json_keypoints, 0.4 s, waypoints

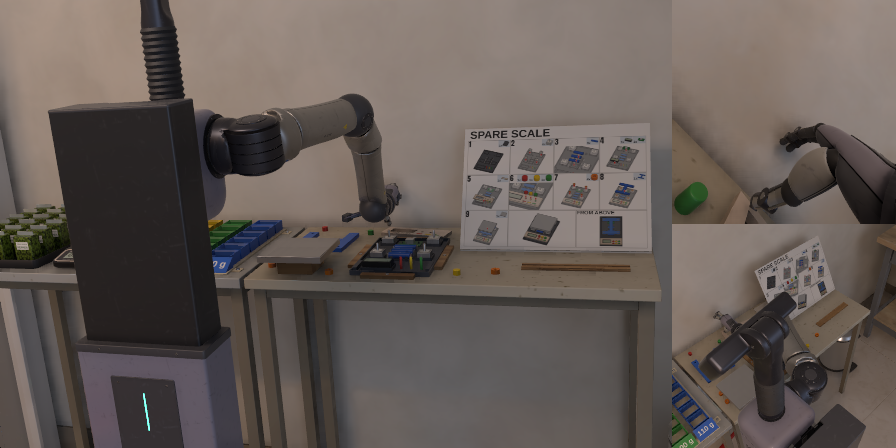R 689 -247 61, 73 -1 -69, 69 -1 73, 68, tips 13 -1 105, 20 79 106, 5 79 105, -8 34 55. Base. Camera -1246 -754 550, 92 31 -25, 30 -95 -8
{"arm": {"points": [601.6, -246.1, 143.2, 658.7, -246.7, 28.9, 718.9, -247.4, 92.4], "thumb": [12.6, -0.7, 105.0], "index": [20.2, 79.4, 105.7], "middle": [5.1, 79.4, 105.2], "ring": [-8.1, 34.0, 55.4]}, "base": [0.0, 0.0, 0.000]}

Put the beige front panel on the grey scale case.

{"arm": {"points": [614.3, -278.8, 169.1, 647.8, -279.1, 50.6, 696.2, -283.9, 77.3], "thumb": [13.4, 13.5, 104.0], "index": [19.3, 71.0, 105.8], "middle": [5.1, 71.7, 104.9], "ring": [-8.3, 34.3, 54.9]}, "base": [-0.1, -0.1, 0.000]}
